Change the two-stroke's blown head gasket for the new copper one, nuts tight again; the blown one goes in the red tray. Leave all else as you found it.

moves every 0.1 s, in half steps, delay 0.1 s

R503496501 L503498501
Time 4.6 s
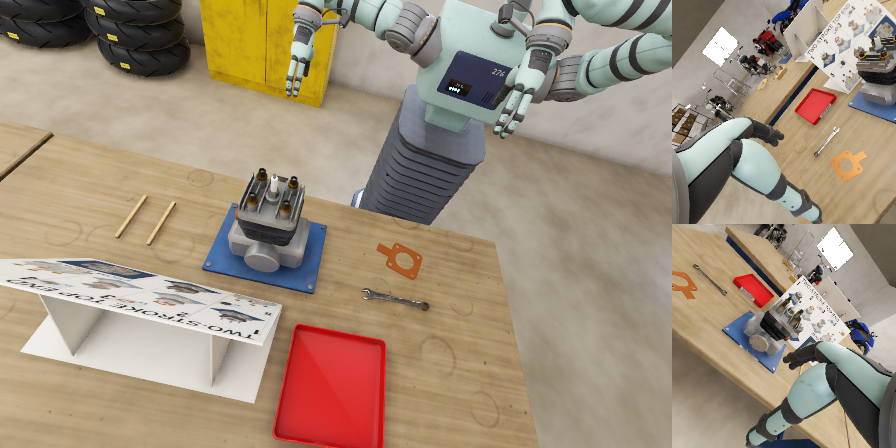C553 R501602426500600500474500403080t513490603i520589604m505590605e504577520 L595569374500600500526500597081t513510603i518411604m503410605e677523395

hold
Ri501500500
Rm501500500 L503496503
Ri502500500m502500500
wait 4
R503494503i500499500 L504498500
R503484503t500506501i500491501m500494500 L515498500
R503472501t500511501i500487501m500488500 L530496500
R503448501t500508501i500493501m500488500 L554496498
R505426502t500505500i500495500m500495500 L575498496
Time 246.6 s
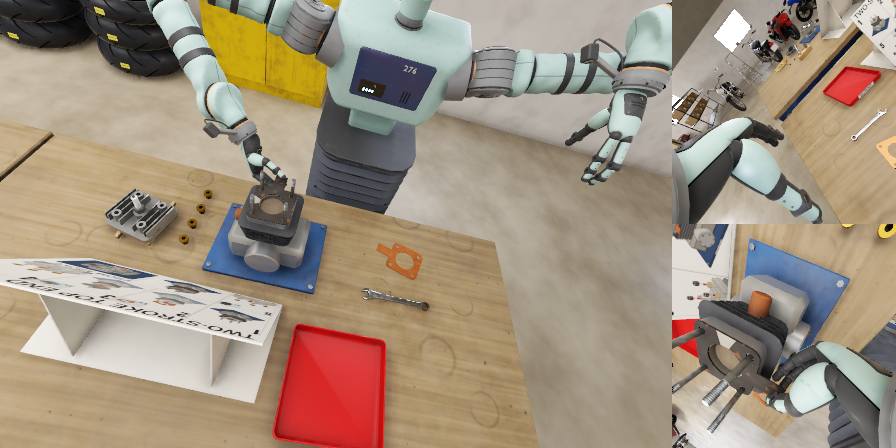C553 R497627367584500445500600500014t513526605i520553605m505553605e427560440 L628569351500600500515500599081t513510603i518411604m503410605e686553417

Rt500506500i500495500m500494500
Rt500500499i500495500m500494500
Ri500495500m500494500
Ri500494500
Rt501511497i499497498m500497497
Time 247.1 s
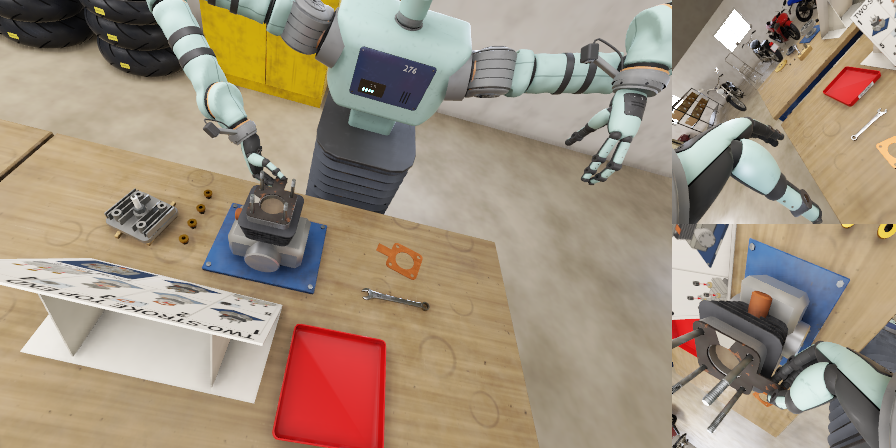C553 R497627367584500445500600500003t513528604i520545606m505544606e427560440 L628569351500600500515500599081t513510603i518411604m503410605e686553417

Rt502522492i498493496m499494495
Rt504532485i497490493m499489492
Rt504531483i497488493m499487491
Rm499486491
R499498503496500502500
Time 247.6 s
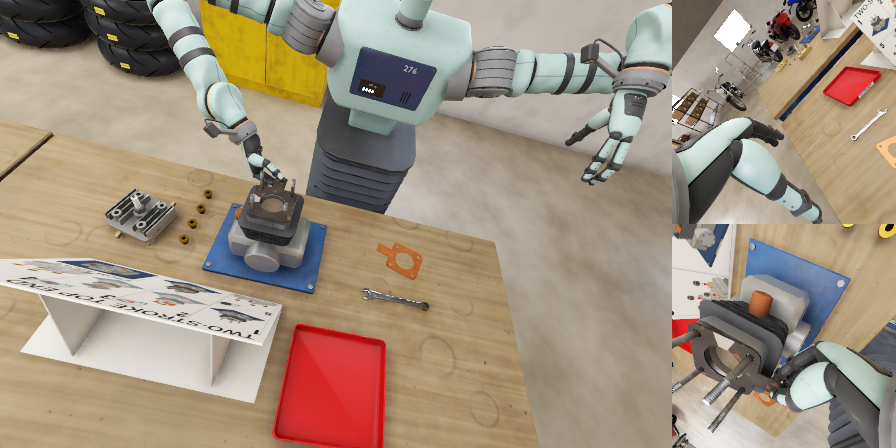C553 R497626367584500445500600500000t512534604i520542604m504543604e427560440 L628569351500600500515500599081t513510603i518411604m503410605e686553417

R500498504490500507500t505529484i500487493
R502498504485500511500
R502498504482500510500
R501496502482502508500
R501494502483502505500
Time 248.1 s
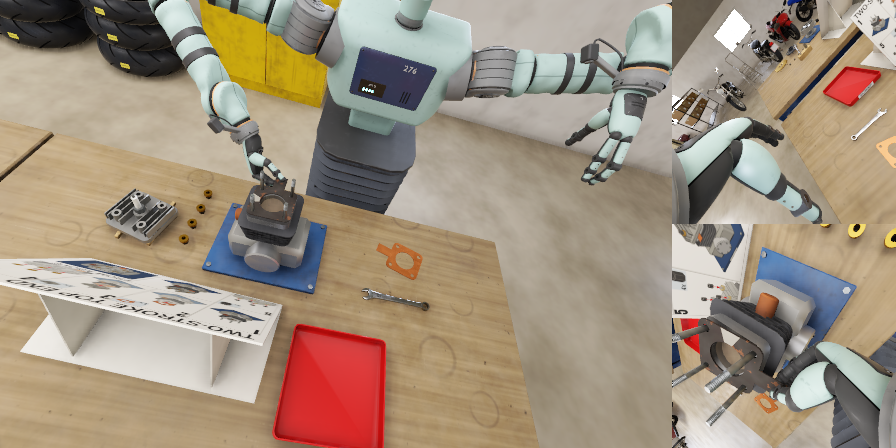C553 R497627367584499445493599488000t513534604i517543604m505542604e427561441 L628569351500600500515500599081t513510603i518411604m503410605e686553417

R501492502484500503500
R498488501486500502500
R498484501488500503500
R501482502494500501500
R501480502t501528484
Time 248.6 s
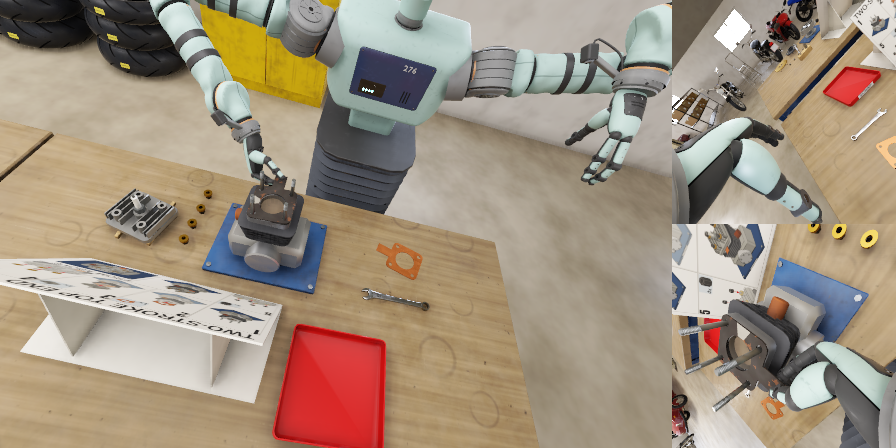C553 R497625367584495445490596476000t514534603i517544604m505541603e426564445 L628569351500600500515500599081t513510603i518411604m503410605e686553417

R501478502
R501480502
hold
Rt500528484i499483492m499489493
hold
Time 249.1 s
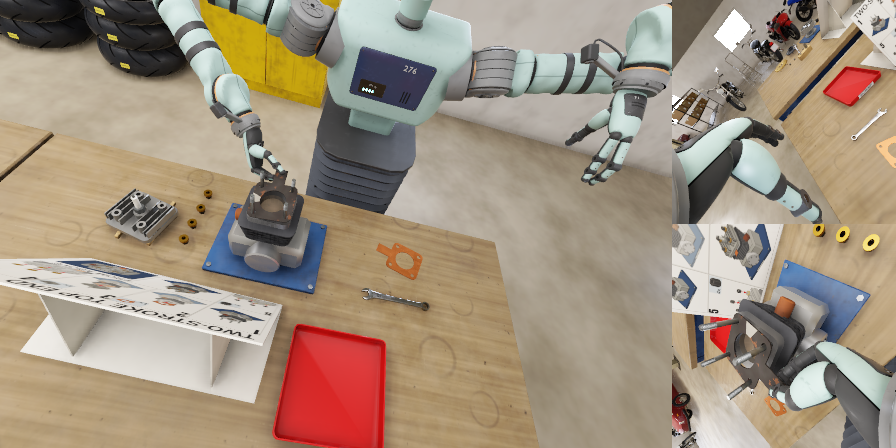C553 R497621367584494445491596475000t515535603i517545604m505541603e426561446 L628569351500600500515500599081t513510603i518411604m503410605e686553417

hold
hold
R501496502495502509500t499528484m500491494
R502496504489504516500
hold
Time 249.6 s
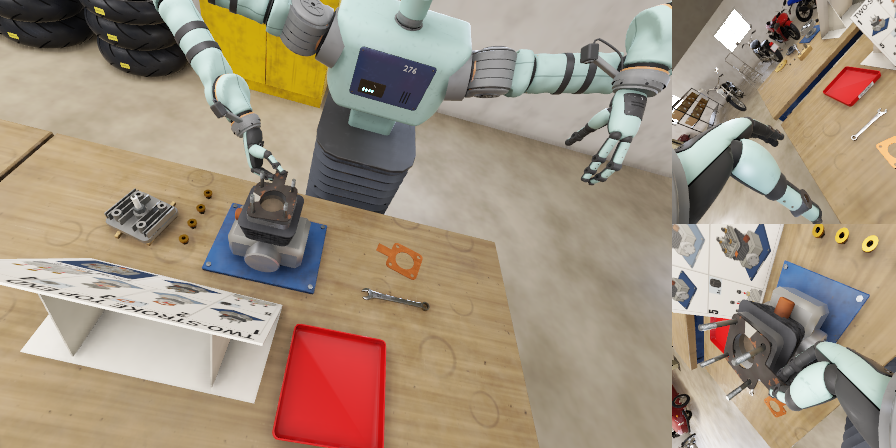C553 R497621367583496445487595472000t515535603i518545605m504540603e427559445 L628569351500600500515500599081t513510603i518411604m503410605e686553417

hold
Rt498528484i498483491
hold
hold
Rt497528483i497485492
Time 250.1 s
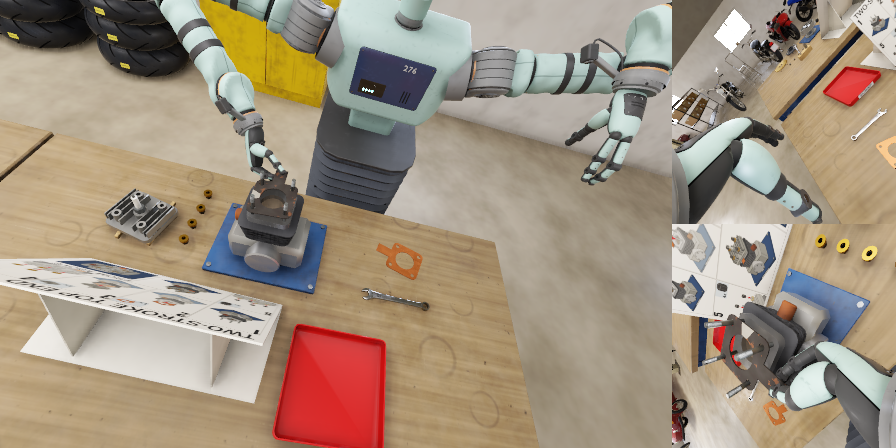C553 R497621367583497444484594471000t515535603i519545605m504540603e427559445 L628569351500600500515500599081t513510603i518411604m503410605e686553417

hold
hold
R501498502489500500500
R501498502479498498500
R502496504483498496500
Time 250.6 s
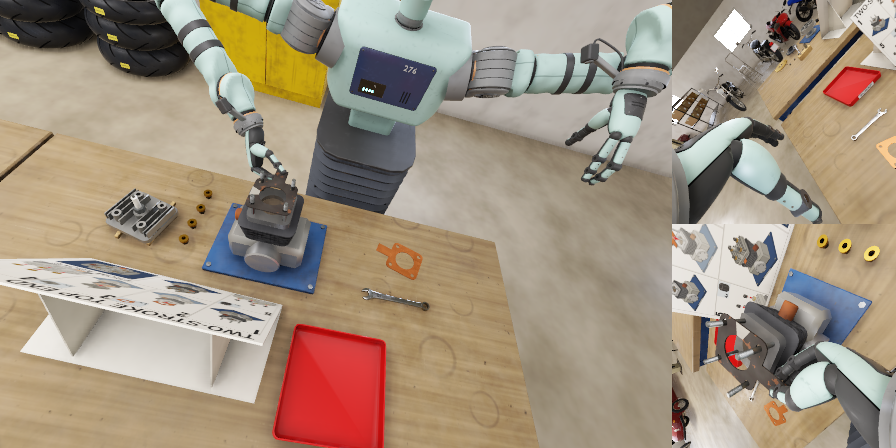C553 R497621367583495444484593468000t514535603i520545604m504541603e427560445 L628569351500600500515500599081t513510603i518411604m503410605e686553417

R502492504490498498500
R502488504t496528484i496486493
R502486504
R502486504i495488494
Rt496530483i493491496m500491495
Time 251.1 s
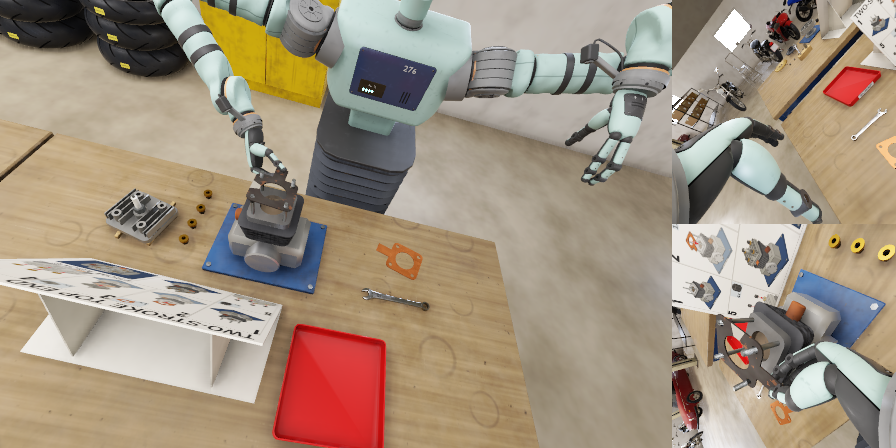C553 R497619367584490446486591460000t514533604i524544604m504541603e426562448 L628569351500600500515500599081t513510603i518411604m503410605e686553417

Ri494489496
Ri497484492m500488493
Rt498527484
R502500505515500494500
R500508504542498481500e500506496
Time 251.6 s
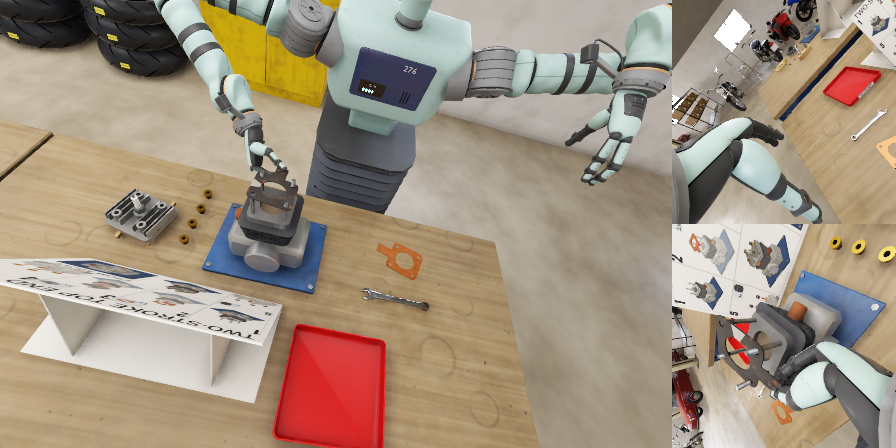C553 R497619367583489446486591460000t512535604i520545605m504543604e426562448 L628569351500600500515500599081t513510603i518411604m503410605e686553417

R497514503557496475500i496486493e499514492
R498518505545496483500t498529483i497489495e497514488
R498524505525498493500t500532482i498495498m499490495
R498530505516500497500t507535481i497494497m499490493
R498530505513500499500
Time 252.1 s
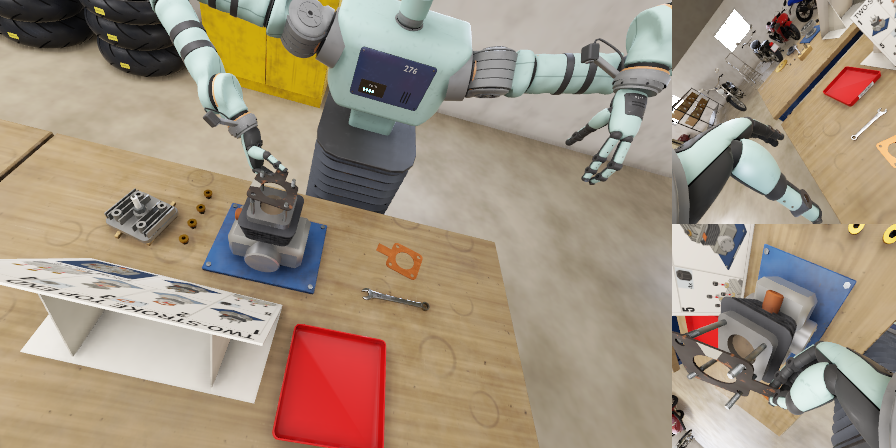C553 R497622366584497445499600494000t509527605i518535601m505537602e426564446 L628569352500600500515500599081t513510603i518411604m503410605e686553417

R500526504i499497498m499497497
Rt506544479
R497518499504500498500m500501501
hold
hold
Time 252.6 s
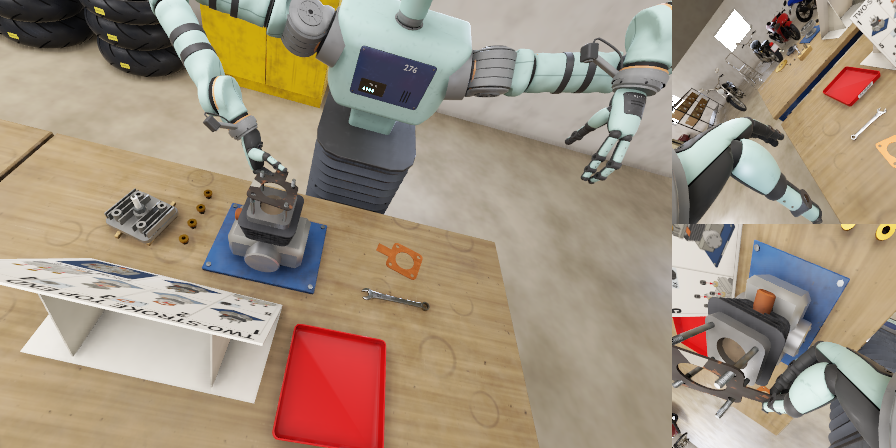C553 R497624367584499445500600498000t512519606i516531598m503531597e426565445 L628569352500600500515500599081t513510603i518411604m503410605e686553417

Rt504541482m500501501
Rt504536486i501505502m501506503
Rt502519495i502515506m502515506
Rt501508498i502519506m502519506
Ri503517505m501516505
R500508500t502514498i502510502m500509502
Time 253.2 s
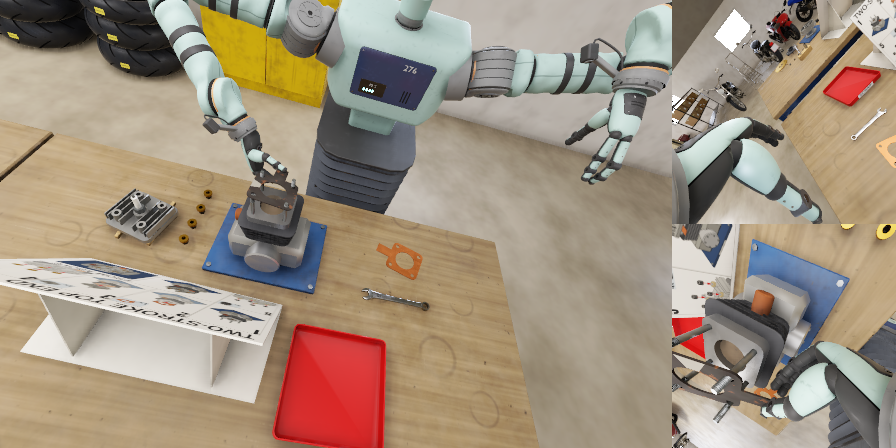C553 R497625367584499445500600499018t511513606i518543603m506544603e426565445 L628569352500600500515500599081t513510603i518411604m503410605e686553417

Rt503519497
Rt503522497
Rt504525496
Rt504526495
R498506501t504528494
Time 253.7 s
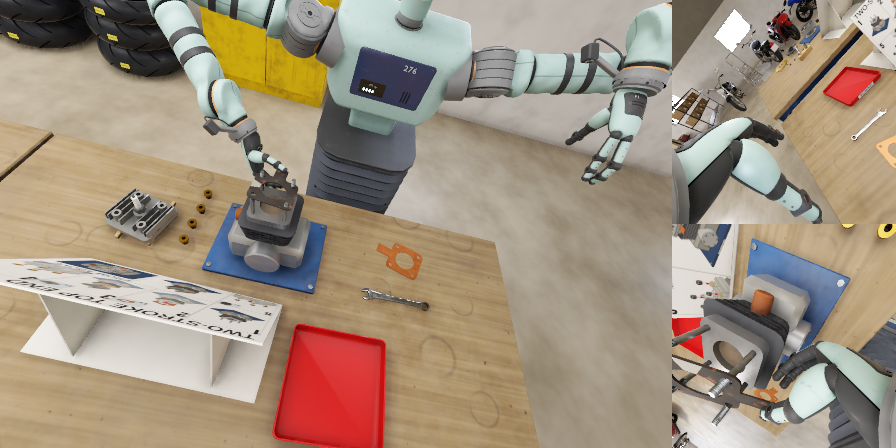C553 R497625367584499445500600499028t511512606i520553605m506553605e426565444 L628569352500600500515500599081t513510603i518411604m503410605e686553417

R498508501t504530493
Rt505532492
Rt505534491
R498510501t505536490
Rt506538488
Rt506539487
hold
Rt506540486
Rt503523495i500497500m500497500
Rt501513498i500495500m500495500
Rt501510499i500495500
